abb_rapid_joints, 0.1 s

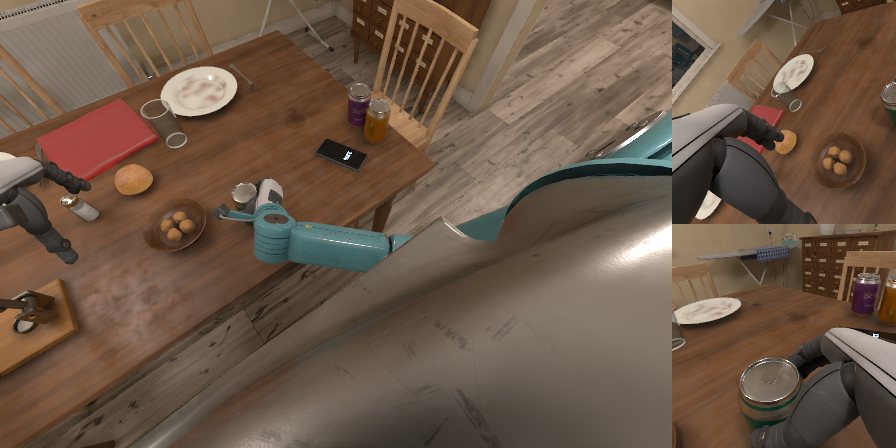R joints 16 10 -46 96 -36 -71 128, 506 -94 91, 61 36 -71, 50 -86 0, 59, tips 15 10 124, 21 84 126, 4 84 125. L joints 55 36 -44 120 44 -93 38, 480 140 298, 0 0 -100, -94 34 0, 96, tips 15 12 123, 21 -106 124, 4 -106 125. Torso joints 359. Camera 102 -39 646, 38 -28 -88, -60 -80 0
T_ROB_R: MoveAbsJ [15.6,10.5,-45.5,96.2,-35.8,-71.5,127.6], vmax, fine, tool0;
T_ROB_R: g_MoveTo 58.7;
T_ROB_R: Set_thumb [15.0,10.2,124.4];
T_ROB_R: Set_index [20.9,84.2,125.6];
T_ROB_R: Set_middle [4.1,83.6,125.2];
T_ROB_L: MoveAbsJ [55.1,35.7,-44.0,120.1,43.8,-92.8,37.9], vmax, fine, tool0;
T_ROB_L: g_MoveTo 96.0;
T_ROB_L: Set_thumb [15.2,12.0,123.1];
T_ROB_L: Set_index [21.2,-105.6,124.2];
T_ROB_L: Set_middle [4.1,-106.2,125.3];
Set_torso [358.9];

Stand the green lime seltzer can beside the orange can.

T_ROB_R: MoveAbsJ [15.6,10.5,-45.3,97.2,-35.5,-72.3,126.8], vmax, fine, tool0;
T_ROB_R: g_MoveTo 43.7;
T_ROB_R: Set_thumb [18.0,46.8,115.5];
T_ROB_R: Set_index [20.2,59.4,121.7];
T_ROB_R: Set_middle [4.4,71.0,122.5];
